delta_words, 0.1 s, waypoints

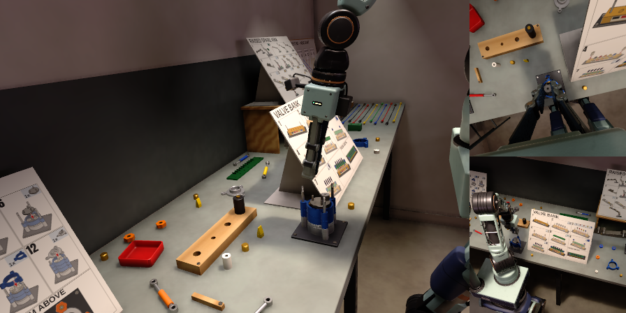R 139 253 634, -18 98 11, 51 0 86, 16. Base. Camera 411, -4 31 95, 99 12 0

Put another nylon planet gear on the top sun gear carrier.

R right 2 down 12 tipaway 0 close 16 B500500500
